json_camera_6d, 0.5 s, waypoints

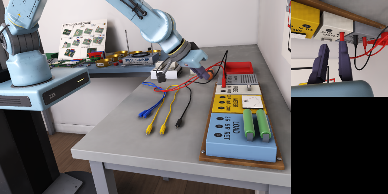R 168 -68 692, 69 63 35, -31 -18 93, 19. Base. Camera 296, -12 -93 -35
{"arm": {"position": [0.168, -0.068, 0.692], "rotation": [-0.652, 0.755, -0.074, -0.309, -0.176, 0.934], "gripper": 0.019}, "base": [0.000, 0.000, 0.000]}

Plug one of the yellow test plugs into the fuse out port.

{"arm": {"position": [0.112, -0.042, 0.653], "rotation": [-0.704, 0.443, -0.554, -0.604, 0.036, 0.796], "gripper": 0.019}, "base": [0.000, 0.000, 0.000]}
